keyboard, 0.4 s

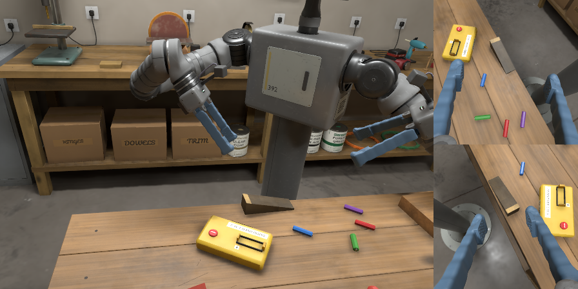R 50 394 709, 61 77 -18, -16 -11 -98, 62. L 341 341 624, -71 65 27, 39 4 92, 124. Camera 582, 3 50 87, 100 -6 0

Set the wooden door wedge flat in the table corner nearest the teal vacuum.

R> d34 f58 s28 i4 q13 l1
